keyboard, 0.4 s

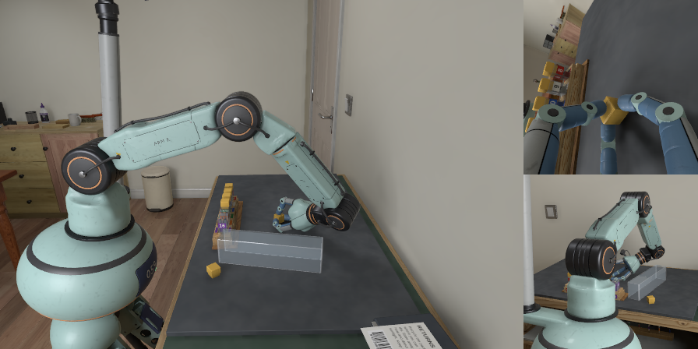R 52 492 912, -57 43 70, 27 90 -33, 20, tips 0 -14 143, 19 7 145, -18 7 145. Base. Camera 529, -1 36 93, 100 2 0

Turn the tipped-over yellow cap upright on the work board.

> r7 x15
